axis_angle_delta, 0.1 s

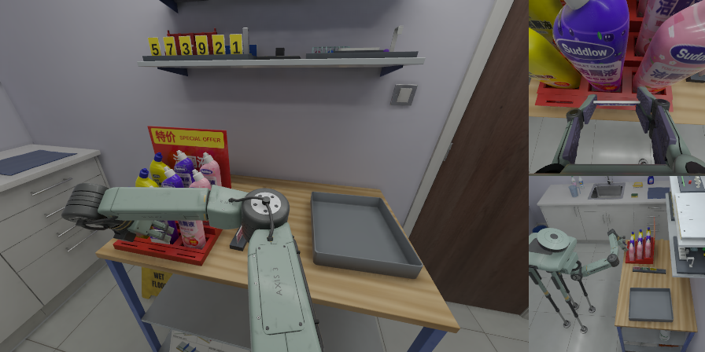R 555 522 113, 54 11 -83, 21 -98 0, 63. Base. Camera 241 34 556, 83 33 -46, 37 -93 0

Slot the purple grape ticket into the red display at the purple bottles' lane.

position: 0.0 2.8 -2.6; rotation: 0.16 -0.16 -0.97 2.3; gripper: 5.3
base: 0.0 0.0 0.0
